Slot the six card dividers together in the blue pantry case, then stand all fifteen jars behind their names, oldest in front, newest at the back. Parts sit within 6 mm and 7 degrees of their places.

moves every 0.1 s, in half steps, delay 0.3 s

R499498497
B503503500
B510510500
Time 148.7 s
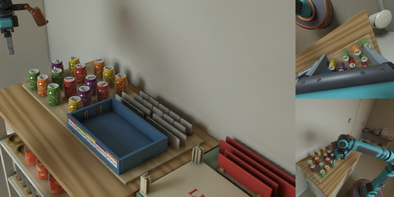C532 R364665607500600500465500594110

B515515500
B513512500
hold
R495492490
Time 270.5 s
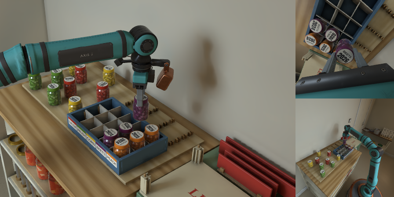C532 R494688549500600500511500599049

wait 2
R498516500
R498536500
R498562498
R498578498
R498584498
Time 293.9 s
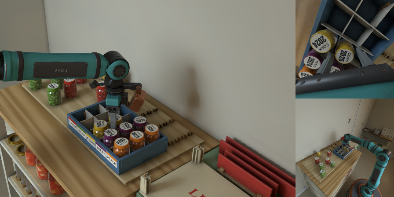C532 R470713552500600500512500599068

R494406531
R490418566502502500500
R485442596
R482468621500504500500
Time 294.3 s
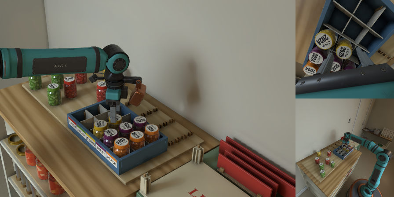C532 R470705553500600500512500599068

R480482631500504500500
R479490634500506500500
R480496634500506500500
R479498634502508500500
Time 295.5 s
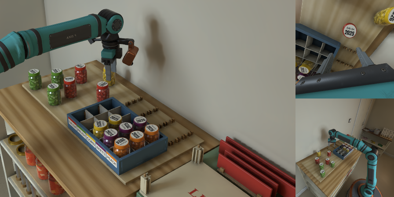C532 R463696613501600500520500598068

R480514630502506501500
R482526626502506500500
R482538622
R486544601
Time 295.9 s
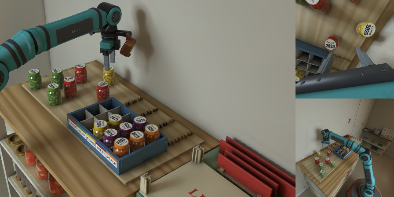C532 R460697635500600500525500597068

R487542574
R491528542
hold
hold
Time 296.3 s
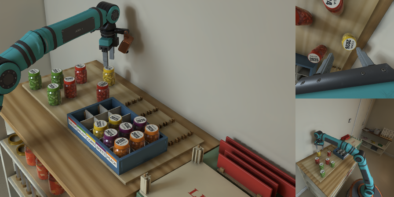C532 R457702653500600500527500596068

R500498500
hold
hold
R499512498
R497526497
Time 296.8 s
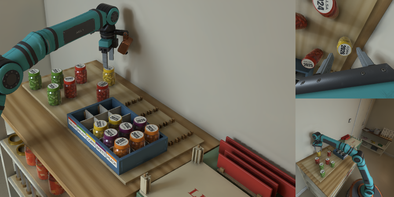C532 R456706658500600500527500596068

R497542497
R497546497
R499540498
R499528498
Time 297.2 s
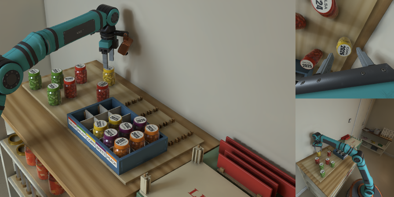C532 R456708659500600500527500596068

R499514498
hold
hold
R499498496500500500460
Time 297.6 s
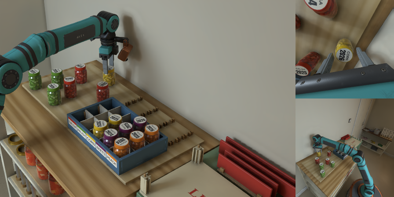C532 R456715659500600500527500596068

R499498498500500500460
R499496498500500500460
R499498498500500500490
R498498499500500500490
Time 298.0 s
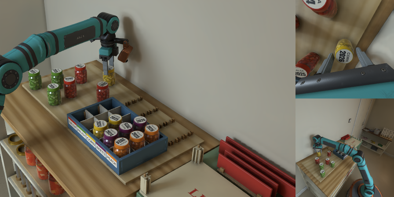C532 R456716658500600500527500596067

R498498499500500500490
hold
hold
R499498498
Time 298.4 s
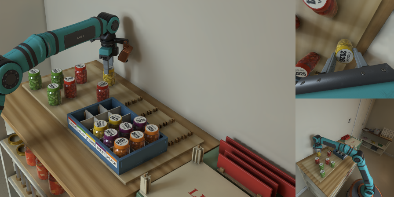C532 R456716658500600500527500596050

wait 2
R499476496
R500450494
R503414481
R508388462502498499500
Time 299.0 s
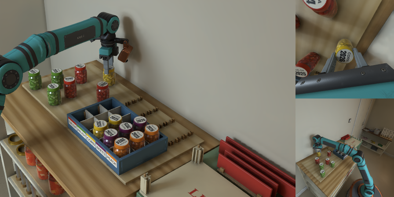C532 R456716658500600499527500596050

R515386436
R523396411502496499500
R529418391500494500500
R532438378500492500500
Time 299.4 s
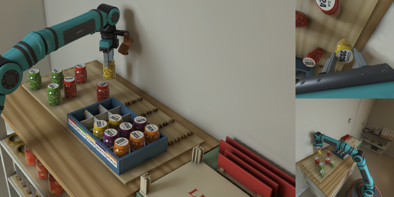C532 R457703655500600500526500596050

R535458369500492500500
R535472364500494500500
R536480362500494500500
R535488363500494498500
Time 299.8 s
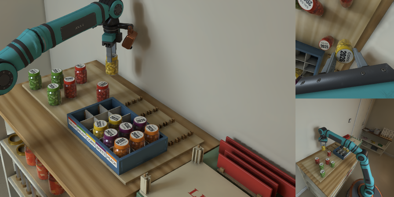C532 R462691638500600500523500597050

R536492361500492498500
R535494362500492498500
R536494361498492500500
R536496361498494500500
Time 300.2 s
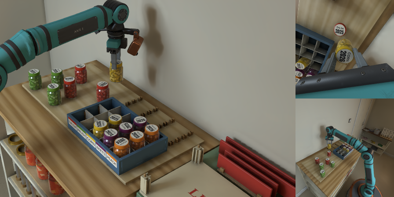C532 R468689616500600501519499598050

R538496362500494500500
R537496363500494500500
R536494361500494498500
R536496366
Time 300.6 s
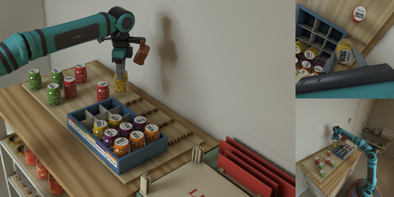C532 R474689594500600500515500599050

R531494383
R523496408500498500500
R515496442
hold
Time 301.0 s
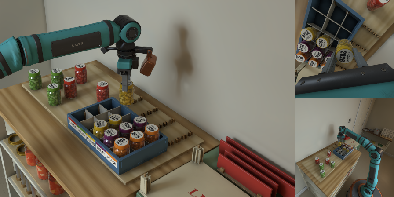C532 R480688572500600501512499599050

hold
hold
hold
R498514498
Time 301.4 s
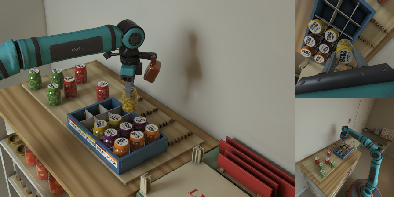C532 R483688563500600501512499599050

R498536498
R498562498
R498578498
R498584498
R498580498
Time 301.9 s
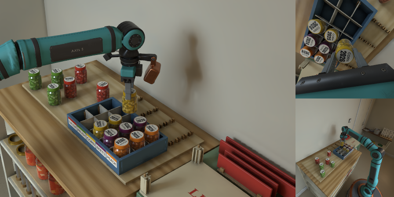C532 R483691563500600500512499599050

R498568498
R498554498
R498536500
R498526500500500500519
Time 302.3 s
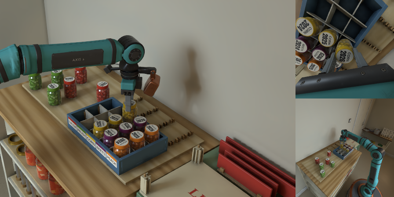C532 R483704563500600501512499599050

R498512500
hold
hold
hold
